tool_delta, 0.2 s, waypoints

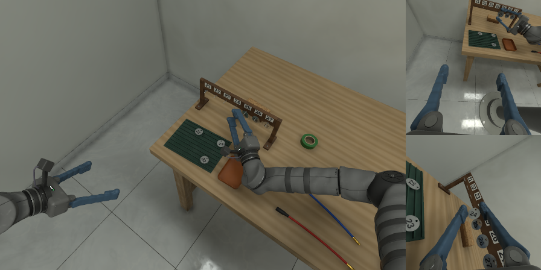R 118 709 556, -22 -1 98, 30 -95 6, 31. L -298 674 291, 54 62 57, 75 -5 -66, 124. Camera 829, 0 83 56, 100 0 0

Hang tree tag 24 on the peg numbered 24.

R504498510500499501498
